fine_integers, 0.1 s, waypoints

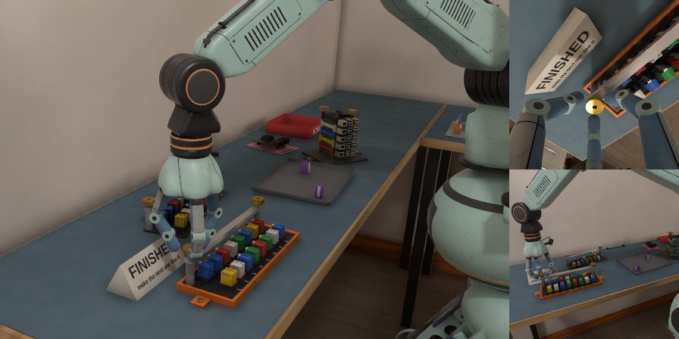R 359 490 77, 0 1 -100, -96 -27 0, 32, tips 0 -24 147, 21 12 147, -21 12 147. Base. Camera -42 1105 465, 41 -85 -34, -89 -45 5
35852,49017,7678,-24964,18949,95,3223,0,-2411,14673,2073,1179,14708,-2122,1202,14711,0,0,0

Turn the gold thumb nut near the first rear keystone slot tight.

35789,49019,7616,-28281,13381,52,1785,0,-1667,14696,1399,778,14698,-1398,801,14701,15,25,-4
